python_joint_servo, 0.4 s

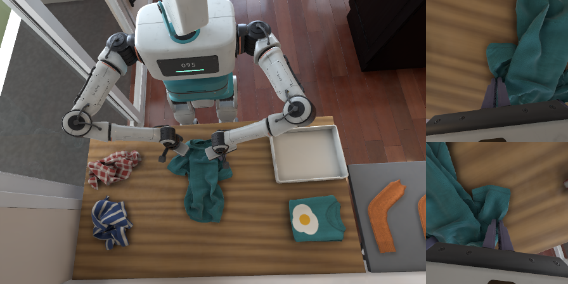R joints 90 29 -121 118 -106 63 -53, 338 -112 814, 1 0 -100, -56 -83 0, 8. L joints 93 22 -123 109 -99 59 -71, 371 89 814, 0 0 -100, 35 -94 0, 5. Torso joints 399. Base. Camera 636 110 1899, -30 -5 -95, 4 100 -7
right.servo_j([1.575, 0.508, -2.114, 2.055, -1.846, 1.096, -0.931])
right.gripper.move(0.008)
left.servo_j([1.627, 0.392, -2.147, 1.906, -1.719, 1.031, -1.239])
left.gripper.move(0.005)
torso.move(0.399)
base.move(0.000, 0.000, 0.000)

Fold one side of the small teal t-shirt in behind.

right.servo_j([1.570, 0.501, -2.109, 2.035, -1.830, 1.092, -0.949])
right.gripper.move(0.003)
left.servo_j([1.621, 0.381, -2.143, 1.889, -1.709, 1.032, -1.248])
left.gripper.move(0.000)
